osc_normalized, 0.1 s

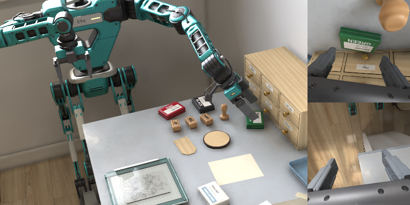R 384 -83 162, 0 0 -100, 0 100 0, 94. L 672 467 58, 25 56 -79, -92 40 0, 94. Camera 1862 -111 957, -82 17 -54, 26 96 -10

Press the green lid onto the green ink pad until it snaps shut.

[0.000, 0.000, 0.000, 0.000, 0.000, 0.000, -1.00, -0.069, -0.025, 0.094, 0.000, 0.000, 0.000, -1.00]
